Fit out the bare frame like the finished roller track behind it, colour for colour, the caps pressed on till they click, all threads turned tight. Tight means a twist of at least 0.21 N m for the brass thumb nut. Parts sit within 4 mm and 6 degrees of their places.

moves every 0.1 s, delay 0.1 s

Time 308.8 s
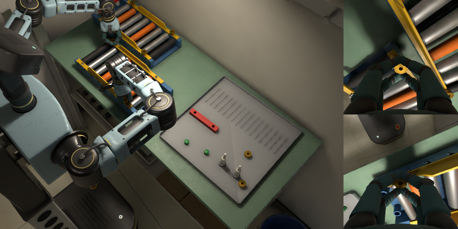C558 R453800458500600500471500596000t520497629i519503629m481503629r481497629e493725395 L433799540501600500600499507000t519502630i519496631m481493629r481505630e370722501

R499499498500577500500 L497499498501577500500
R499499498500577500500r500512494 L497500498500577501500
R499499498500577500500e500502500 L497500498500577501500t499492496e505502499
R499499498500577500500i500488494 L497500498500577501500
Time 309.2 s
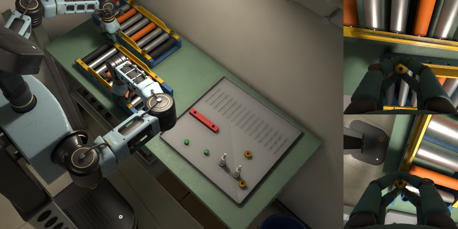C558 R453800458500600500552500585000t520497629i519503629m481503629r481497629e493726395 L433799540500600500572500430000t519502630i519496631m481493629r481505630e369723501

R499499499500577500500 L497500499500577500500
R498499499500576500500e499502501 L497500499500577500500
R499499499501576500500t499508496 L497500499500576500500
R499499499501576500500r500512493 L497500499500576500500
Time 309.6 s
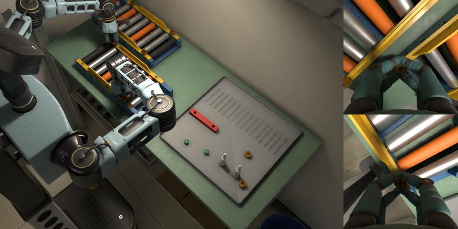C558 R453800458500600500598500518000t520497629i519503629m481503629r481497630e493727395 L433799540500600500495500400000t519502630i519495631m481493629r481505630e370723501

R499499499500573500500 L497500499500573500500
R499499499500554500500e499502501 L497500499500554500500
hold
hold
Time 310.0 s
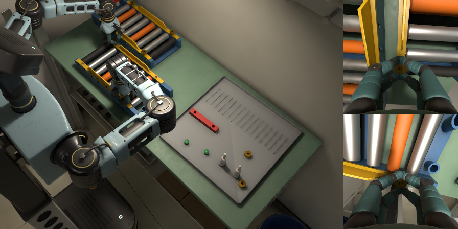C558 R453800458500600500585500448000t520497629i519503629m481503629r481498629e493728394 L433799540500600500430500428000t519502629i519495631m481493629r481505630e369724501

R499499499500504500500t499504498i500492496m500492496r500507496
hold
hold
hold
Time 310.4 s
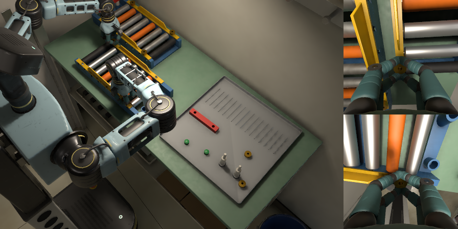C558 R453800458500600500582500443000t520497629i519503629m481503629r481497629e493728395 L433800540500600500426500433000t519501629i519495631m481495628r481502629e369725501

Rt499503499i500494497m500494497r500506497 Lt499494497i500514492m500507496r500492495
R499498499t499496500i500502499m500501499r500498499 L498498500t499502500i500504497m500500499r500500499
Rt499489501i500510501m500510501r500490501 Lt499511501i500493499m500492502r500510501
R499498499500496500500t499487502i500512502m500512502r500487502 L498498499501496500500t499515502i500489501m500490503r500513503
R499498499500477500500t499488502i500513502m500512502r500487502 L498498499501476500500t499514502i500488501m500489503r500514502e503497500
R499499499500454500500t500495501i500510501r500492501 L499499499501453500500t500508501i500490501m500493502r500509502
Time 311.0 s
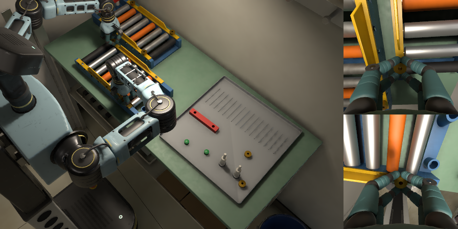C558 R453799458500600500582500443005t519488630i519510630m481510630r481490630e493727395 L433799540500600500426500432003t519510630i519491630m481490630r481509630e369725501

R500500499500436500500t500499500i500503500m500503500r500497500 L500499499500435500500t500502500i500493500m500497500r500503500
R500500499500428500500e499499501 L500499499500427500500
R500500498501425500500i500498500m500499500r500501500 L500499498500425500500t500499500i500501500m500501500
R500499498501424500500e499496502 L500499498500424500500i500503500
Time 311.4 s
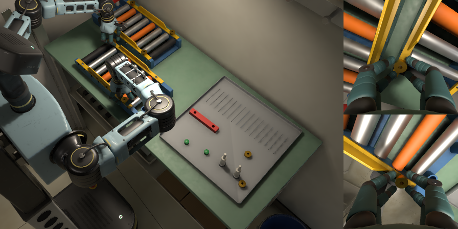C558 R452799458500600500600500497018t519483631i519518631m481517631r481483631e493727395 L432799541500600500476500403020t518517631i519481631m481483631r481516631e369724501

R500499498501423500500 L500499498500423500500
R500499498500423500500 L500498499500423500500
R500500498500423500500e499498501 L499498499500423500500e503496500
R500500499500424500500 L499499498500423500500
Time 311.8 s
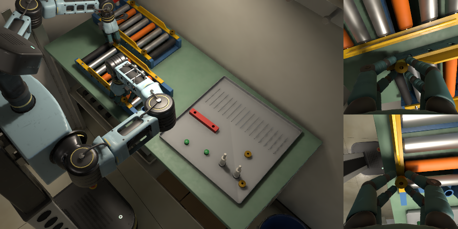C558 R452799458500600500569500573016t519484631i519516631m481516631r481484631e493726395 L432799540500600500556500417017t518517631i519483631m481484631r481516631e370723501

R500500499500424500500 L499499498500424500500
R500499499500424500500e499498501 L500499498500424500500
R500499498501423500500 L500499499500423500500
R500499498501423500500 L500499499501423500500
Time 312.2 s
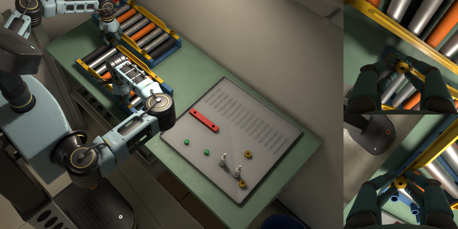C558 R452799458500600500492500600016t519484631i519516631m481516631r481484631e493726395 L432799540500600500599500487017t518517631i519484631m481484631r481516631e370722501

R500500499501423500500e500498500 L500499498500423500500
R500500499500424499500 L500499498500423500500
R500500499500424499500 L500499498500423500500
R500499499500424499500e499499501 L499499499500423500500e505495500
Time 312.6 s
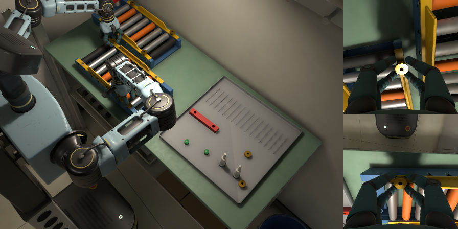C558 R452799458499600500420499560016t519484631i519516631m481516631r481484631e493725395 L432799540500600500576500565017t518517631i519484631m481484631r481516631e370722501

R500499499500423500500 L499499498500424500500
R500499498500423500500e500497500 L500498498500424500500
R500499498500423500500 L500498498500424500500
R500499498501424500500t500505500i500495500m500495500r500505500 L500499498500423500500t500495500i500505500m500505500r500496500
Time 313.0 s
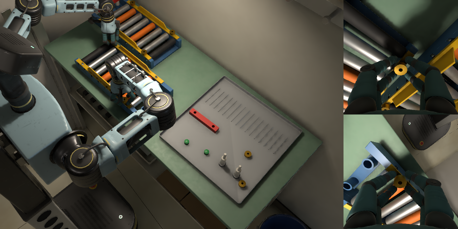C558 R452799458500600500402500480016t519484631i519516631m481516631r481484631e493725395 L432799540500600500502500600017t518517631i519484631m481484631r481516631e370720501

R500500499500424500500e499499501 L500499499500423500500
R500500499500424500500t500505500i500495500m500495500r500505500 L500499499500423500500t500495500i500505500m500505500r500496500
R500500499500423500500t500505500i500495500m500495500r500505500 L499499499500423500500t500495500i500505500m500500499r500496500
R500500498501427500500t500505500i500495500m500495500r500505500e500499500 L499499498500427500500t500495500i500505500r500496500
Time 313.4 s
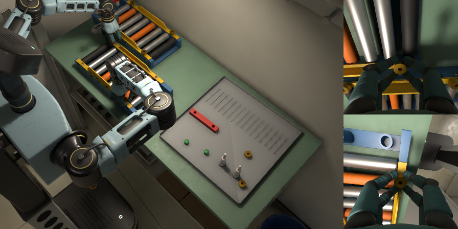C558 R453799458500600500449500414007t519488631i519512631m481512631r481488631e493724395 L432799540500600500426500568008t518512631i519488631m481487632r481513631e371720501

R499500498501447500500t500505500i500495500m500495500r500505500 L499499498500447499500t500495500i500505500r500496500
R499500498501473500500t500501499i500498499m500499499r500502499 L500500499500473499500t500495500i500505500r500496500
R499500499500511500500t500504498i500492496m500494497r500507497 L499500499500511500500i500499500r500496500
R499500499500542500500t500509496i500486494m500486494r500514494 L499500499500542500500t500499499i500501499
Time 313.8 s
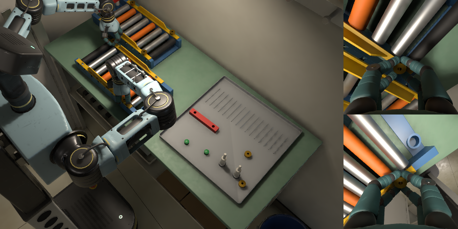C558 R453799457500600500511500401000t519493631i519509632m481507631r481492631e493724395 L432799540500600500401500510000t518507632i519493631m481486631r481508631e371719501

R499500499500563500500t499511495i500483492m500483492r500517492e499502501 L499500499500563500500t500494497i500508496m500507498r500494497
R499500499500573500500 L500500499500572500500t500491495i500516493m500513495r500489494
R499499499500576500500e500500500 L499499498500576500500t500489495i500519491m500516493r500485492
R499499499500577500500 L499499498500577500500
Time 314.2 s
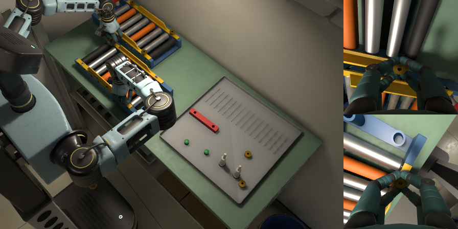C558 R453800458500600500459500409000t519494630i519506630m481506631r481495631e493724395 L432800541500600500420500560000t518504631i519492631m481489630r481505630e371720501

R499499499500578500500 L499498498501577500500m500511495e502503501
R499499498500578500500 L499498497501577500500
R499499498500578500500e499501501 L498498497501577500500
R499499498500578500500 L498498497500577500500
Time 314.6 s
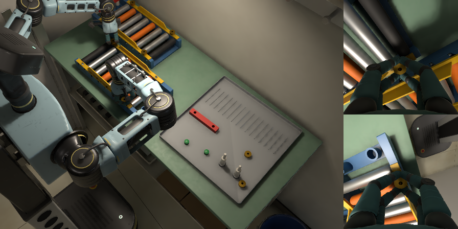C558 R453800458500600500405500470000t519494630i519506630m481506631r481495631e493725395 L433800541500600500492500600000t518504631i519493631m481492629r481505630e370721501

R499499499500577500500 L498498497500577500500
R499499499500577500500e499501501 L497498497500577500500
R499499498500577500500 L497498498501577500500
R499499498500577500500 L497498498501577500500
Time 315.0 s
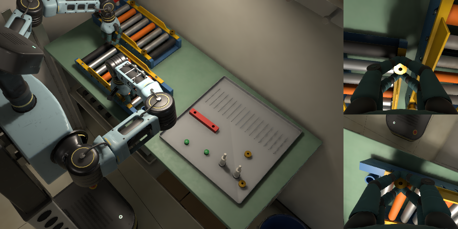C558 R453800458500600500414500552000t519494630i519506630m481506631r481495631e493725395 L433800541500600500569500572000t519502630i519496630m481492629r481505630e370722501

R499499498500577501500e501502498 L497498498501576500500e502501501
R499499498501576500500 L497498498500576500500
R499499498501576500500 L497498498500576500500
R499499499500576500500e499502501 L497498498500577500500
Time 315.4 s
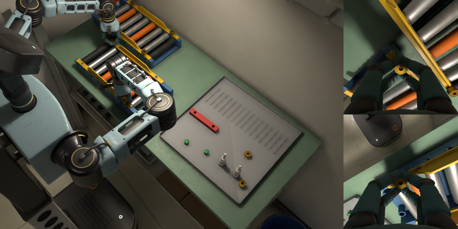C558 R453800458500600500482500598000t519494630i519506630m481506631r481495631e493726395 L433800541500600500600500497000t519503630i519497630m481493629r481505630e370722501

R499499499500577501500 L497498498501577500500
R499499498500577500500 L497498498501577500500
R499499498500577500500e500502500 L497498498501577500500
R499499498500577500500 L497498498500577501500
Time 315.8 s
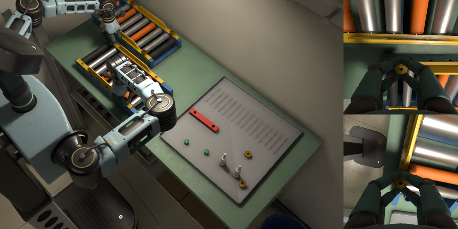C558 R453800458500600500561500579000t519494630i519506630m481506631r481495631e493726395 L433800540501600500564500423000t519503630i519496630m481493629r481505630e369723501

R499499499500577500500 L497498498500577501500e504500499
R499499499500577500500 L497498499500577500500
R499499499500576500500 L497498499500577500500
R499499499500573500500e499503501 L497498499500573500500
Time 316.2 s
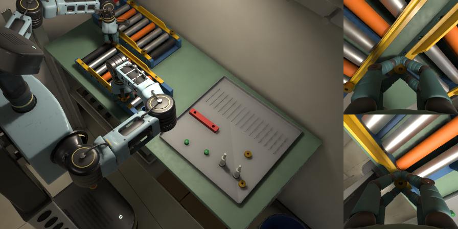C558 R453800458500600500600500507000t519494630i519506630m481506631r481495631e493727395 L433800540500600500485500401000t519502630i519496630m481493629r481505630e369724501

R499499499500553500500 L497498499501553500500
R499499499500531500500 L497498499500530500500i500515492
hold
Rt500507497i500490495m500489495r500510495 Lm500509496
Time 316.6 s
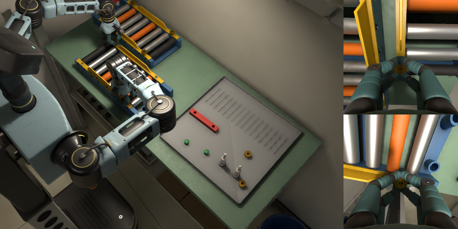C558 R453800458499600500584500446000t519494630i519506630m481506631r481495631e493728395 L433800540501600500428500430000t519502630i519495630m481494628r481503629e369724501

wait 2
R499498499t500505498i500492496m500490496r500508496 Lt499494496i500513493m500507497r500492495
Rt500499499i500499498m500498498r500501498 L498497500t499502499i500504497m500499500r500500499
Rt499492500i500507500m500507499r500492500 Lt499511501i500493500m500492502r500510501
R499498499501496499500t499490501i500510501m500510500r500490501 L498497499501496500500t500514502i500488501m500490503r500513502
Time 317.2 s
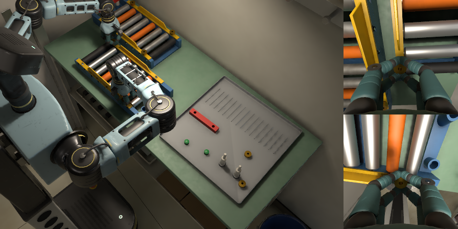C558 R453800458499600500582500443000t519494630i519507630m481507631r481494631e493728395 L433800540500600499426500433000t519502629i519496630m481494628r481503629e369724501

R499498498501477499500i500510501m500510500r500491501 L498497499501476500500t500513502i500487501m500489503r500514502
R499499498500454500500i500508501m500506501 L498498499500454500500i500489501m500494502r500508502
R500500499500436500500i500503500m500502500 L499499499500436500500t500502500r500503501
R501500499500428500500i500500501e500497500 L500499499500427500500i500497500
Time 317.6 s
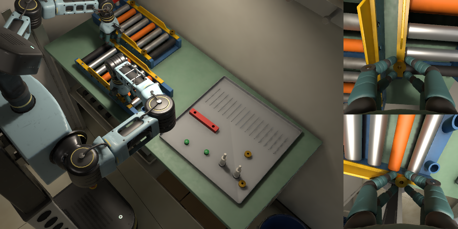C558 R452799458500600500592500460016t518484631i519516631m481516631r481485631e493727395 L432799540501600500441500420017t519517631i519483631m481484631r481516631e369724501

R501499498500425500500i500499500 L501499498500424500500t500499500i500502500
R500499498500424500500i500499500 L500499498500424500500i500503500e505497500
R500499498500423500500 L500499498500424500500i500503500
R500500499500423500500e500497500 L499499498500423500500
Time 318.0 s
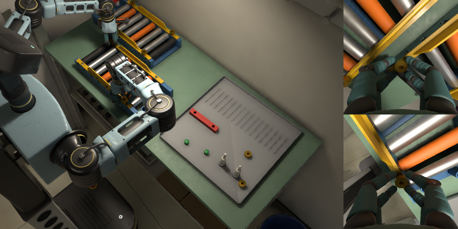C558 R453799458500600500592500538016t518484631i519517631m481516631r481484631e493727395 L432799541500600500517500401018t519517631i519482631m481483631r481517631e369724501

R500499499500423500500 L500498499500423500500m500501500
R500499499500424500500 L500499498500423500500
R500499498500424500500e500497500 L500499498500423500500
R500500498500424500500 L500499498500423500500
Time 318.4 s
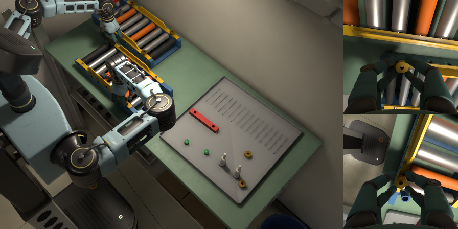C558 R452799458500600500533500594016t518484631i519517631m481516631r481484631e493726395 L432799541500600500585500447017t519516631i519484631m481484631r481516631e370723501

R500500498500424500500 L500499498500423500500
R500500499501424500500e500498500 L499499499500424500500
R500499499501423500500 L499499499500424500500
R500499499500423500500 L499498499500424500500e504495500
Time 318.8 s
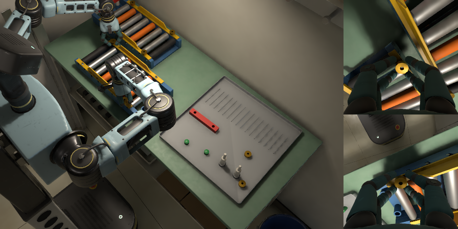C558 R452799458500600500452500588016t518484631i519517631m481516631r481484631e493726395 L432799540500600500596500528017t519516631i519484631m481484631r481516631e370722501

R500499499500423500500 L500498498500423500500
R500499499500424500500e499499501 L500498498500423500500
R500499499500424500500 L500499498500423500500
R500499498501424500500 L500499499500423500500
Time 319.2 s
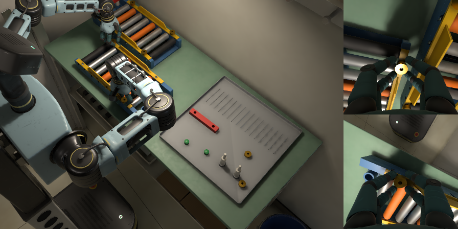C558 R453799458499600500403499522016t518484631i519517631m481516631r481484631e493725395 L432799540500600500543500590017t519516631i519484631m481484631r481517631e370721501

R499500498501423499500e500498500 L500499499500423500500
R500500498501423500500t500506500i500495500m500496501r500505500 L500499498500423500500t500494500i500505500m500506500r500494500
R500500499500423499500 L500499498500424500500
R500499499500424499500t500506500i500495500m500495500r500505500e499498501 L500499498500424500500t500494500i500505500m500506500r500494500
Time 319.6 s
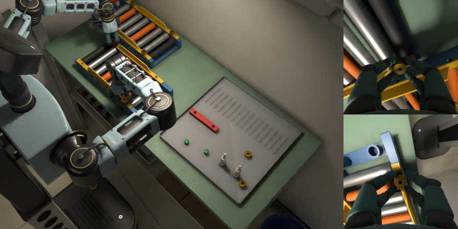C558 R452799458500600501418500442014t518485631i519516631m481516631r481484631e493725395 L432799541500600500460500592015t519515631i519484631m481485631r481516632e370720501

R500499499500424500500t500506500i500495500m500494500r500505500 L499499499500424500500t500494500i500505500m500500499r500494500
R500499499500427500500t500506500i500495500m500494500r500505500 L499499499500427500500t500494500i500505500r500494500e506497499
R499500498500447500500i500495500m500494500r500505500 L499499498500446500500i500505500r500494499
R499501498501473500500i500497500m500494500r500505500 L499500499500473500500i500505500
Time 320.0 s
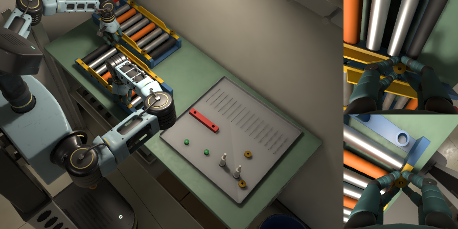C558 R453799458500600500488500401000t519493632i519510631m481510632r481491631e493724395 L432799540500600500406500533000t519507632i519491631m481486632r481508632e371720501

R499501498501511500500t500505498i500493497m500493497r500506497 L499500499500511500500t500496498i500505498m500507498r500495498
R499501499500542500500t500508496i500488494m500488494r500512494e499500501 L499500499500542500500t500492496i500511495m500513496r500489495
R499501499500563500500t500511494i500483491m500485491r500516491 L499500499500563500500t500489494i500515492m500517493r500485492
R499500499500572500500i500485492r500514492 L499499498500572500500t500491496i500513493m500512495r500488494
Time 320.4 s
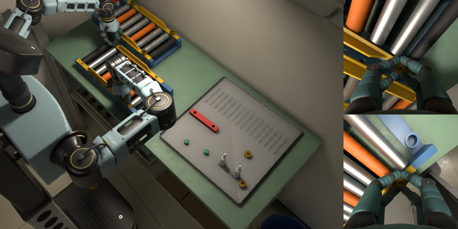C558 R453799458500600500495500400000t519495631i519507631m481506631r481493631e493725395 L432800540500600500403500526000t519505631i519492631m481490630r481504631e371719501

R499499498500576500500t499511494i500484492m500485492r500515492e499501501 L499499498500576500500t500491495i500515492m500512494r500487493
R499498499500577500500t499508496r500512494 L499499498500577500500t500490495i500516492m500514494r500485492
R499498498500577500500m500488494 L499499497500577500500
R499498498500577500500e500500500 L498499497500577500500r500487493
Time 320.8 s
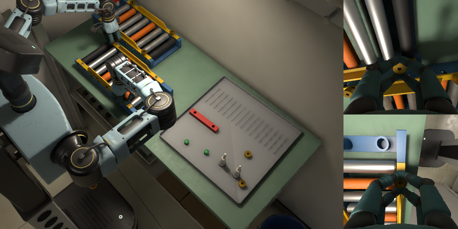C558 R453800458500600500424500435000t520498629i519504629m481503629r481497629e493725395 L433800541500600500452500588000t519504630i519493631m481494629r481502630e371720501

R499498498500577500500 L498499497500577500500m500510495e501502499
R499498498500577500500 L497499497501577500500
R499498498501576500500 L497498497501577500500
R499499498501576500500 L497498498501577500500
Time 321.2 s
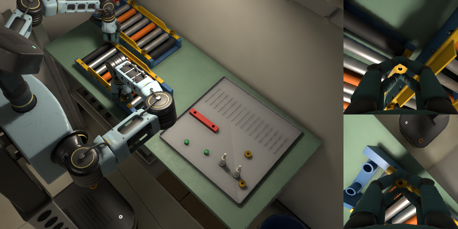C558 R453800458500600500401500513000t520498630i519504630m481503629r481497629e493724395 L433800541500600500534500594000t519501629i519495630m481495629r481502630e370721501

R499498498501576500500e500503500 L497498498501577500500
R499498498500577501500 L497498498500576500500
R499498498500577501500 L497498498500576500500
R499498498500577501500e500502500 L497498499500576500500
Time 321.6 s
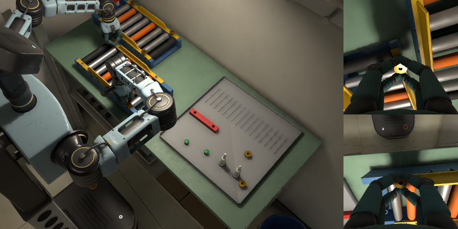C558 R453800458500600500443500582000t520498630i519504630m481503630r481497629e493725395 L433800540501600500593500538000t520501629i519495630m481496629r481503630e370722501

R499498498500577500500 L497498499501577500500
R499498499500577500500 L497498499501577500500
R498498499500577500500e499501501 L497498499501577500500
R499498499500576500500 L497498499501577500500
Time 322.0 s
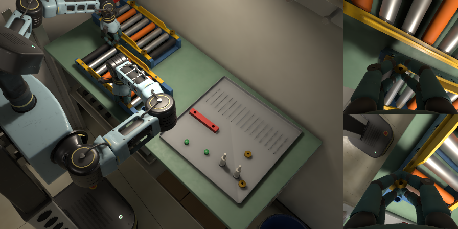C558 R453800458500600500524500597000t520498630i519504630m481503630r481497629e493726395 L433800540500600500590500456000t520502629i519495630m481496629r481503630e370723501

R499498499500576500500 L497498499501577500500
R499498499500576500500e500502500 L497498499500577500500e503499499
R499498499500577500500 L498499498500577500500r500484491
R499498499500577500500 L498499497500577501500
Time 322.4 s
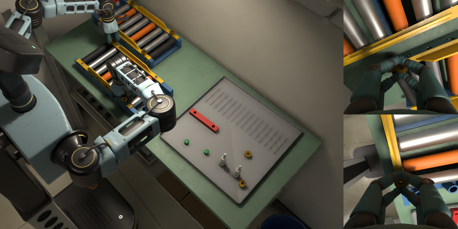C558 R453800458500600500588501547000t520498630i519504630m481503630r481497629e493727395 L433800541500600500527500404000t520500629i519493631m481496629r481505631e369724501

R499498499500577500500e499503501 L498499496500577501500
R499498499500573499500 L498499496500573500500i500518491m500510495r500486492
R499498499500553499500 L497499497500554500500
R499498499500531499500
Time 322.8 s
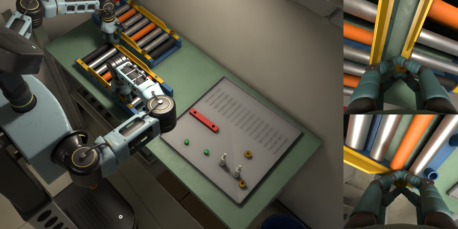C558 R453800458499600500594501466000t520496630i519504630m481504630r481498629e493728395 L433800541500600500447500415000t520498628i519489632m481495629r481502630e370724501

Lt498497499i500521490
hold
hold
Rm500483491
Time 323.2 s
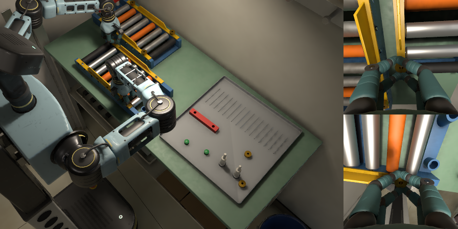C558 R453800458500600500582500443000t520494631i519504630m481507631r481499629e493728395 L433799541501600500426501432000t520497627i519488633m481495629r481504630e369724501

Rt499510495i500490494m500486492r500507496 Lt499500499i500519491m500507496r500488493
Rt499498498i500502498m500498497r500495500 Lt499511503i500506496m500496500r500501498
R499498499t499485500i500515501m500513500r500481503 L496499497t499524504i500492498m500484502r500515500
Rt499481500i500520502m500518500r500476503 Lt499527504i500487499m500480503r500521501
R499498499501489500500i500521502m500519500r500473503 L496499498500489501500t499528504m500483503r500521501
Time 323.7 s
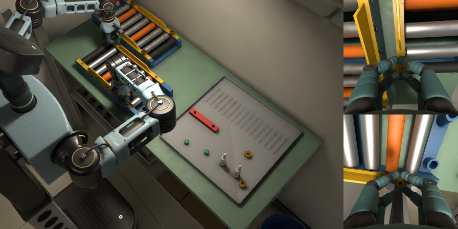C558 R453800457500600500582500442008t519486631i519511630m481512631r481494629e493728395 L433799540500600500426500433008t520509630i519486631m481488629r481511630e369724501

R499499499500469500500i500512501m500510500r500482501 L499499499500469500500t499512500r500511500
R501500499500450500500i500504500r500494500e500497500 L501499499500451500500t499503500m500496500r500504500
R501500498500439500500r500501500 L502499498500439500500t499498500
R500499498500434500500 L501499498500434500500
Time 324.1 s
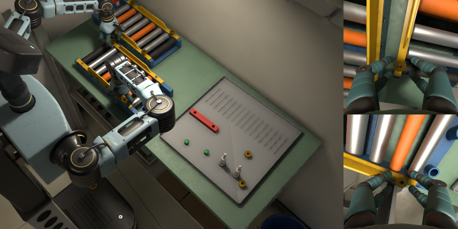C558 R452799458500600500596500473035t518475631i519526631m481525631r481473631e493728395 L432799541500600500453500412035t519527631i519475631m481475631r481525631e369724501

R499499498500433500500r500502500 L500499498500433500500
R499499499500432500500e500497500 L499499498500432500500
R500499499500432500500 L499499498500432500500
R501499499500432500500 L500499498500432500500e502497499
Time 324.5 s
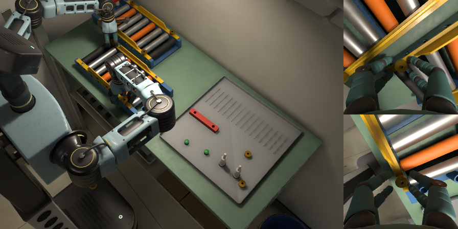C558 R452799458500600500589500545035t518475631i519526631m481525631r481475631e493727395 L432799540500600500524500403034t518525631i519475631m481475631r481525631e369724501

R500499499500432500500 L500499498500432500500
R502500498500443501500 L499498496500444500500
R506500496500463501500 L496499493500463500500
R511500495 L494499489
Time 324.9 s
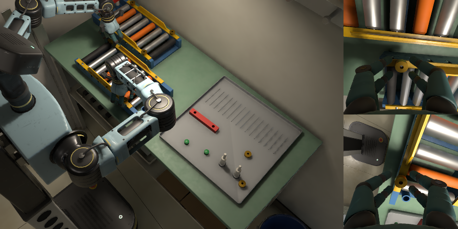C558 R453799458500600500540500592035t518475631i519526631m481525631r481475631e493726395 L432799540500600500580500441034t518525631i519475631m481475631r481525631e369723501

R513499494e506496494 L492499487
R512500495t500505500i500495500m500496500r500505500 L493499488t500495500i500506500m500504500r500495500
hold
Rt500505500i500495500m500496500r500505500 L498500496t500495500i500506500m500504500
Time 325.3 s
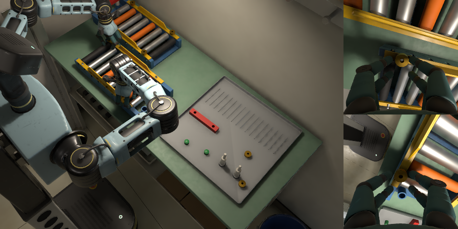C558 R456799456499600500531500595030t518477631i519524631m481524631r481477631e495726393 L430799537500600500586500449029t518523631i519477631m481477631r481523631e365722501

R501500498t500505500i500495500m500496500r500505500 L499500498t500501500i500505500m500504500r500495500
Rt501500500i500499500m500496500r500504500 Lt500501499m500504500
Rt500499500m500496500 Lt500498499i500502499m500501500r500499500
Rt500509497i500486495m500489496r500511496 Lt500481493i500524488m500522490r500478490
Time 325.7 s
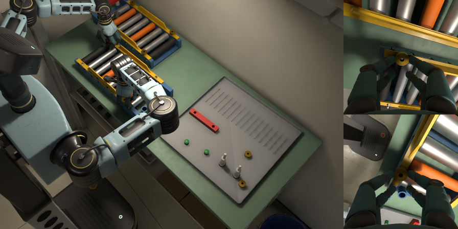C558 R457799456499600500531500595026t519479631i519521631m481519631r481482631e496725392 L430800536500600500586499449024t518523631i519482631m481481631r481518631e365722501

Rt500525488i500464480m500468482r500533481 Lt500467483i500542470m500541472r500459472
Rt500537477i500450460m500455463r500545462 Lt500460474i500550453m500546457r500454457
Rt500537475i500449456m500462465r500538464 Lt500461475i500549455m500535467r500465467
R501499498501501499500t499534479i500451461m500467472r500533471 L499498499501501500500i500549454m500535468r500465467
